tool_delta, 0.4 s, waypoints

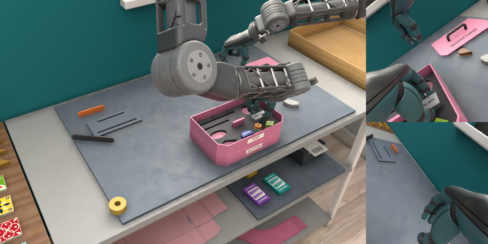R 171 673 1092, 0 100 0, -89 0 45, 25, tips 15 26 124, 23 66 125, 6 67 125, -10 40 66. L 235 724 901, 0 100 2, 53 2 -85, 20, tips 14 -30 124, 23 -65 125, 6 -65 125, -10 -43 56. Base. Camera 1560, 0 64 77, 100 0 0

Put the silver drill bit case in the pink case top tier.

R500500500500500500501t500500500i500500501m500500500r500500500 L500500500500500500508t500504500i500496500m500497500r500500500 B500500500
